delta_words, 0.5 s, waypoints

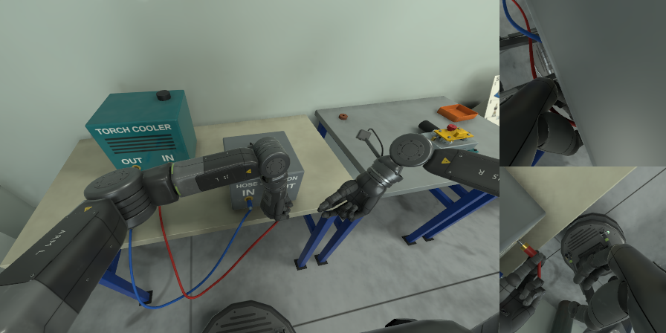R 192 436 263, -88 32 -35, 29 95 13, 24, tips 15 27 124, 24 66 126, 6 66 125, -10 40 66, -21 39 60. L 112 504 312, 68 70 22, 56 -69 46, 1, tips 13 -40 124, 25 -57 126, 8 -55 125, -10 -43 56, -22 -41 51. Base. Head -9 46. Camera 562, 0 73 69, 100 0 0

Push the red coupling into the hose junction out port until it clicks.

R left 5 up 23 away 55 tipaway 13 ccw 13 tipright 7 close 1t500500500i500500500m500499500r500500499l500500500 L left 1 away 2 tipaway 2 cw 1 tipleft 1 open 21t503513501i499492499m499491500r500502509l500502509
